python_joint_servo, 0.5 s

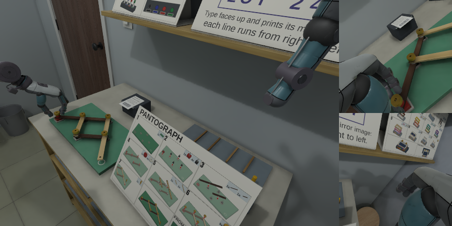R joints 149 38 -81 117 -92 115 -78, 590 -99 522, 0 -1 -100, 87 -50 0, 119, tips 21 -14 152, 30 130 154, 6 130 155. L joints 99 126 -100 110 108 -28 -24, 309 764 66, -1 -1 -100, -99 -10 1, 27, tips 21 -34 153, 34 -82 155, 9 -82 155. Torso joints 434. Base. Camera 334 -136 609, 48 66 -58, 83 -56 6
right.servo_j([2.598, 0.666, -1.416, 2.035, -1.598, 2.009, -1.362])
right.gripper.move(0.119)
right.move_thumb(0.021, -0.014, 0.152)
right.move_index(0.030, 0.130, 0.154)
right.move_middle(0.006, 0.130, 0.155)
left.servo_j([1.735, 2.202, -1.751, 1.914, 1.883, -0.487, -0.411])
left.gripper.move(0.027)
left.move_thumb(0.021, -0.034, 0.153)
left.move_index(0.034, -0.082, 0.155)
left.move_middle(0.009, -0.082, 0.155)
torso.move(0.434)
base.move(0.000, 0.000, 0.000)

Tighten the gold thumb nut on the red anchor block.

right.servo_j([2.597, 0.666, -1.416, 2.037, -1.598, 2.009, -1.360])
left.servo_j([1.645, 2.216, -1.725, 2.032, 1.190, -0.445, 0.591])
left.gripper.move(0.028)
